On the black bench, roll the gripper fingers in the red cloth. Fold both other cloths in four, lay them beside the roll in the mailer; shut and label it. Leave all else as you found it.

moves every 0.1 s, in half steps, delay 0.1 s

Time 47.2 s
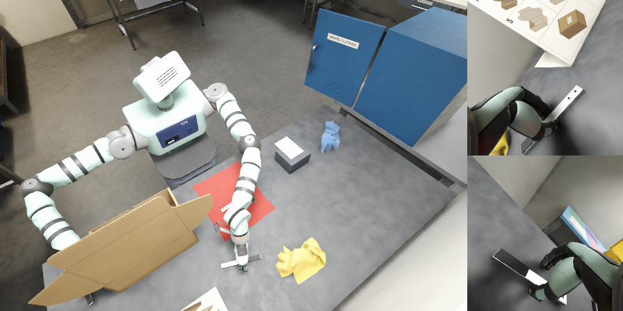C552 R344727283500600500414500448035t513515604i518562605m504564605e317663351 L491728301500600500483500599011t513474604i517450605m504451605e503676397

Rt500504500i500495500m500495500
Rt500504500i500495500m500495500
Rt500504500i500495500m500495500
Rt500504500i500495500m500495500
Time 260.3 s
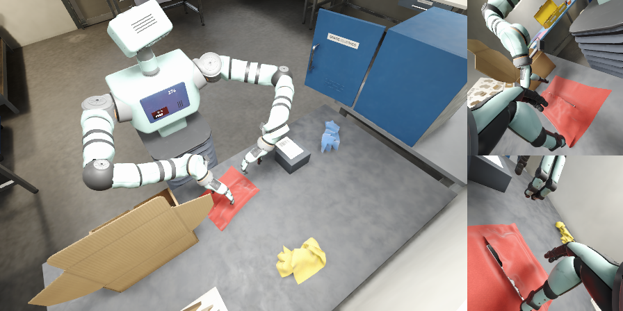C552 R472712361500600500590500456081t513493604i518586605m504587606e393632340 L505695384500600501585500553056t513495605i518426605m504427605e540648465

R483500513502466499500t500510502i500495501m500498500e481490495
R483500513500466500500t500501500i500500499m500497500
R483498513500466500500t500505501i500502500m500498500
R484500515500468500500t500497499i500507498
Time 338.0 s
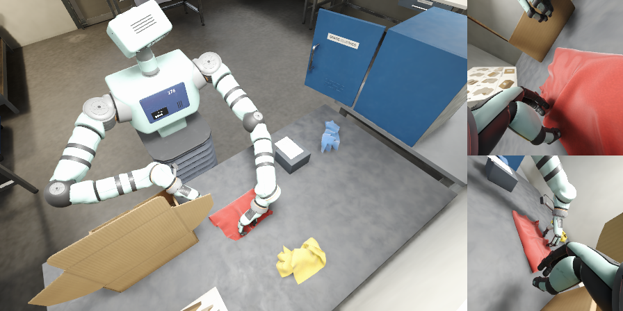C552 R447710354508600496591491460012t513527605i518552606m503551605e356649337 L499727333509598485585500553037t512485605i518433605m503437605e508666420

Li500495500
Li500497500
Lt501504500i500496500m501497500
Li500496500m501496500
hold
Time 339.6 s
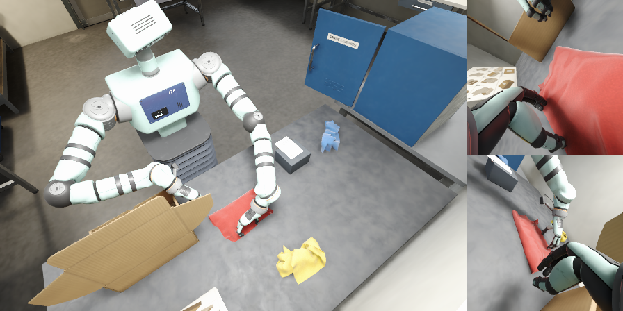C552 R447710354508600496591491460012t513527605i518552606m503551605e356649337 L499728333509598485585500553062t513497605i518421605m504424605e508666420

Lt500503500
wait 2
Li500500499
Li500501500
hold
Li500502500
hold
L500494503i500502500
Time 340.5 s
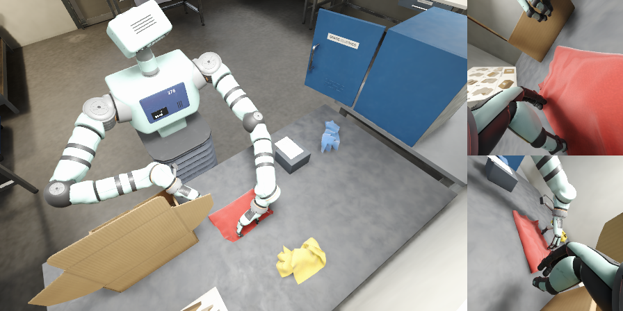C552 R447710354508600496591491460012t513527605i518552606m503551605e356649337 L499728333509598485585500553067t512500605i518420605m504421605e508666420

L500486503i500502500
L498476504
L499468506i500502500
L502466509500498503500t500495500i500504501m500502500e518480507
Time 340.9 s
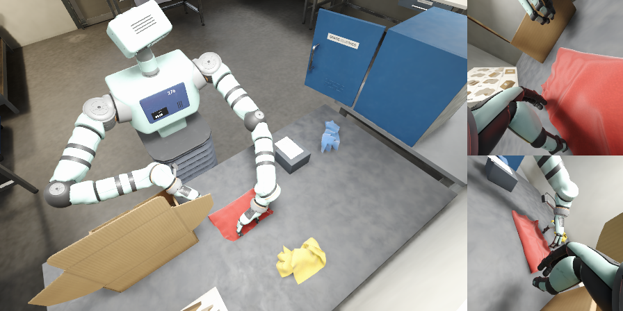C552 R447710354508600496591491460012t513527605i518552606m503551605e356649337 L499724333510598485585500553066t512500605i518422605m504421605e511665421

L508468514500494503500t500498500
L512472519501490504500t500496500i500505500
L515474523501488504500t501488500i500510500m500505500
L517474525501488504500t500496500i500503500
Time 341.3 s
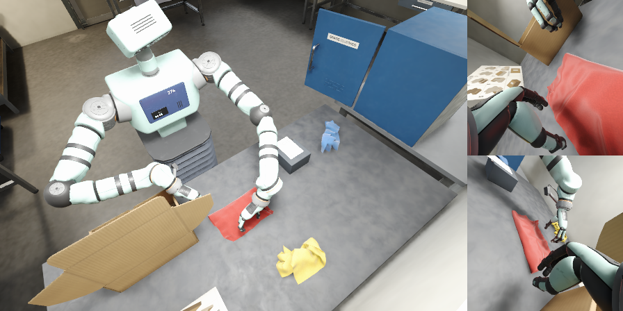C552 R447710354508600496591491460012t513527605i518552606m503551605e356649337 L501718337508599486581502559056t513495605i518428605m504424605e518661426

L517476525499486506500t500494500i500503500
L517476525499486506500t500486498i500509499m500507499
L518476524502488506500t500497500i500503500m500504500
L518476524502488506500m500505500
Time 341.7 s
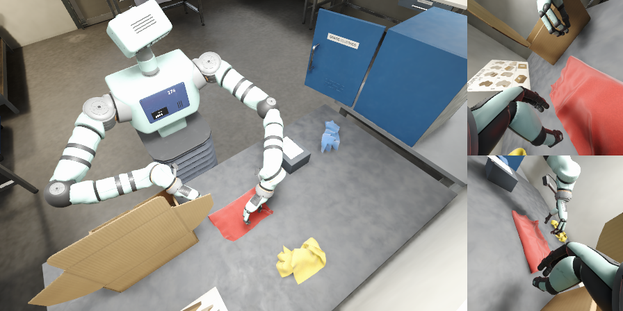C552 R447710354508600496591491460012t513527605i518552606m503551605e356649337 L505713342506599487574504567037t513483604i518436605m504431605e524659433

L517476525499486506500t500497500i500503500
L517476525499486506500t501488498i500509499m500504500
L517476525501488504500t500497500i500504500m500504500
L515476523501488504500m500505500
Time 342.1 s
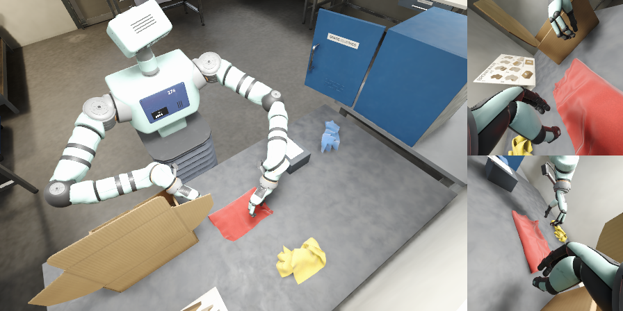C552 R447710354508600496591491460012t513527605i518552606m503551605e356649337 L509708347504599487567507574028t514478604i518441605m504435605e530656440

L514478522501490504500t499502500i500501500m499500500
L511484517501492504500t500494499i500505499m500501500
L506488511500494503500t500501500i500501500
Lt500497500i500502500m500502500
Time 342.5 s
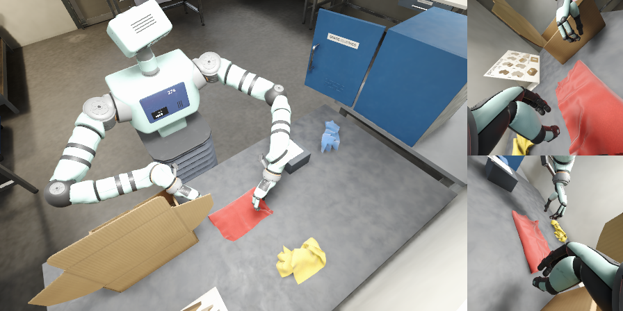C552 R447710354508600496591491460012t513527605i518552606m503551605e356649337 L511705350502599487561509579026t513478604i518443605m504436605e533654444

L500496503t500504501i500497501m500503501
Lm500502500
hold
Rt500499500i500501500m500501500
R502496503500502500500 L502496506i500499500
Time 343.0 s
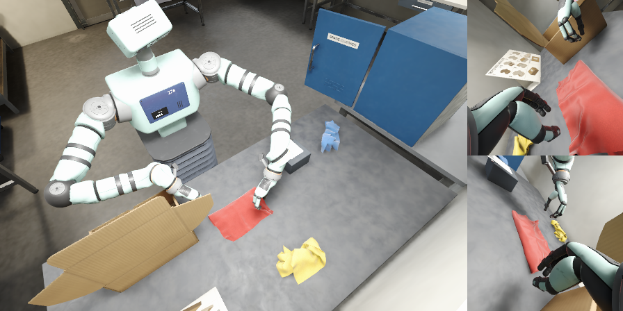C552 R447710354508600496591491460012t513527605i518552606m503551605e356649337 L512705350502599488561509579029t513481605i518440606m504439605e533654445

R505496504500504500500t500498500i500502500m500503500 L506496511503502500500t500501500i500498500m500499500
R510498503500506500500t500497500i500503500m500503500 L511494517503506500500
R514498505501508502500t500498500i500502500 L517494522504506499500t500502500m500499500
R516496505501508502500t500495500i500504500m500504500 L521494527506506501500
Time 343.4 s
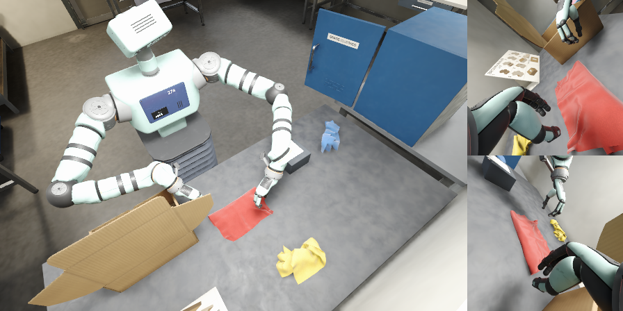C552 R449710354508600496590492456017t512525605i518554606m503554605e359650337 L514705353501599489563508577031t513482605i518438606m504438605e534654447

R516496505501510502500t500498500i500502500m500502500 L522492529506508501500t500502500i500499500m500498500
R516498505501510502500t500494500i500506500m500506500 L522492529504508499500
R516498505501510502500t500498500i500502500m500502500 L521494527504508499500t500502500i500498500
R516496505501510502500t500493500i500506500m500506500 L521494527506508501500
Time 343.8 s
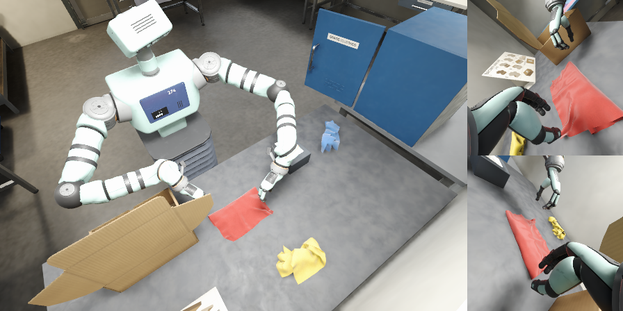C552 R453710355506600497586494450025t512521605i518558606m503558605e365652337 L519704359501600493567505574034t513484605i518437606m504437605e535653450

R516496505501510502500t500499500i500501500m500501500 L522494529506508501500t500502500i500498500m500499500
R516498505500510500500t500494500i500506500m500506500 L519494528506508501500
R516498505500510500500t500499500i500501500m500501500 L518494527507508500500t500502500i500498500m500498500
R515498503500510503500t500493500i500507500m500507500 L518494527507506500500
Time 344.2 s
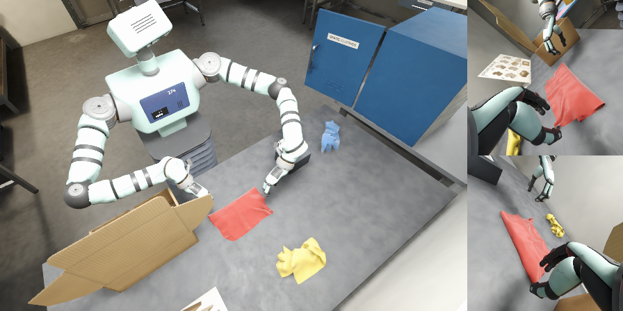C552 R457710356505600498582495443034t512516605i518563606m503563605e371653337 L524703365500600497572502570038t513486605i518435606m504436605e536652453

R517498502500510503500t500498500i500501500m500501500 L516496528504506499500t500502500m500498500
R521500504501510502500t501493500i500506500m500506500 L512498526503506500500i500499500
R524500505500510500500t501499500i500501500m501501500 L510498523500506500500t500502500i500498500m500498500
R527502502500512500500t500494500i500506500m501506500e538502506 L510498520500506500500t500502500
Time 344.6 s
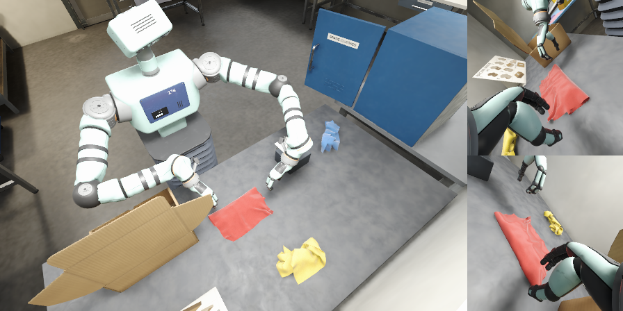C552 R462711356502600498577497437043t512512605i518567606m503567605e377654338 L527703370500600500575500566041t512487605i518434606m504434605e538651456

R530502500500512500500t500499500i500501500m500502500 L507498520500508500500t500502500i500498500m500498500
R531504501500512500500t500493500i500507500m500507500 L507498520500506500500t500502500i500498500m500498500
R531506501501512502500t500498500i499502500m500502500 L507500520500506500500t500502500i500498500m500498500
R533504500501512502500t500493500i499507500m500507500 L506500521500506500500t500502500i500498500m500498500e503494508
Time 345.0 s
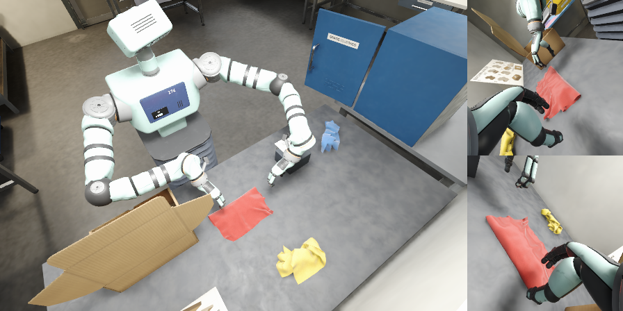C552 R468712356502600498572497431049t513509605i518570606m503571605e384655340 L529703374500600499578500563045t512489605i518432606m504432605e538651458

R533504500502512499500t500497500i500503500m500503500 L506500521502506499500t500503500i500498500m500498500
R530506500502512499500t500492500i500508500m500508500 L506498521502506499500i500498500m500498500
R530504500500510500500t500496500i500503500m500503500 L504500522500506500500t500503500i500497500m500498500
R533504500500512500500t500492500i500507500m500507500 L506500521500506500500m500498500
